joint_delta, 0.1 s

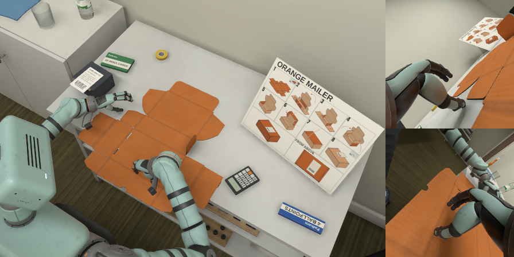R joints 42 34 -34 113 92 -92 0, 429 -47 787, 1 2 -100, 9 100 3, 53, tips 13 7 105, 18 72 105, 3 72 105. L joints 31 26 -3 78 109 -40 -62, 643 199 789, 57 -47 -67, -52 42 -74, 53, tips 12 -6 105, 18 -72 105, 3 -72 105. Torso joints 178. Base. Camera 8 -496 1989, 47 29 -84, 52 -85 0

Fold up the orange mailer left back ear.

R487482478492492488479499t500500500i500500500m500500500 L496494502505493510493499t500500500i500500500m500500500 B500500500
